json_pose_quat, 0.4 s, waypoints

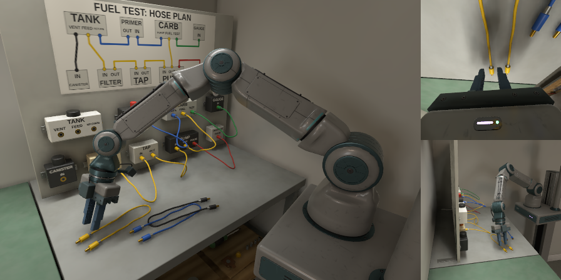R 575 380 41, -2 37 -93, -100 -7 0, 28. Camera 2 610 509, 57 -73 -37, -78 -63 4
{"arm": {"position": [0.575, 0.380, 0.041], "rotation": [0.129, -0.718, 0.670, 0.137], "gripper": 0.028}}

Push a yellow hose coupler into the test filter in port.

{"arm": {"position": [0.572, 0.396, 0.017], "rotation": [0.133, -0.719, 0.669, 0.135]}}
